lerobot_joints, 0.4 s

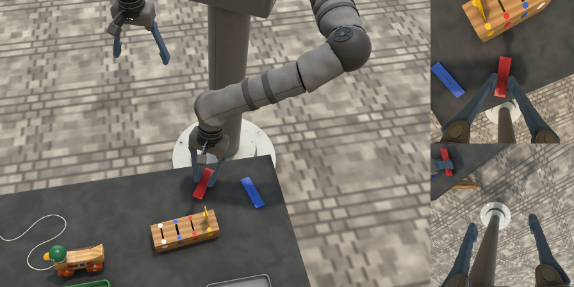R joints 97 38 -82 122 -120 121 -145, 400 -115 1060, 0 0 -100, 17 -99 0, 124. L joints 94 30 -119 98 -124 68 -124, 576 137 831, 25 0 -97, -2 -100 0, 24. Camera 1112 370 1844, -53 -20 -82, -36 93 0
{"right_j1.pos": 97.2, "right_j2.pos": 37.7, "right_j3.pos": -81.6, "right_j4.pos": 122.4, "right_j5.pos": -119.6, "right_j6.pos": 120.7, "right_j7.pos": -145.2, "right_grip.pos": 100, "left_j1.pos": 94.4, "left_j2.pos": 29.6, "left_j3.pos": -119.3, "left_j4.pos": 98.2, "left_j5.pos": -124.2, "left_j6.pos": 67.9, "left_j7.pos": -124.2, "left_grip.pos": 19}

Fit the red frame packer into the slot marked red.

{"right_j1.pos": 97.2, "right_j2.pos": 37.7, "right_j3.pos": -81.6, "right_j4.pos": 122.4, "right_j5.pos": -119.6, "right_j6.pos": 120.7, "right_j7.pos": -145.2, "right_grip.pos": 100, "left_j1.pos": 95.0, "left_j2.pos": 29.7, "left_j3.pos": -119.2, "left_j4.pos": 98.5, "left_j5.pos": -123.6, "left_j6.pos": 68.4, "left_j7.pos": -124.6, "left_grip.pos": 15}
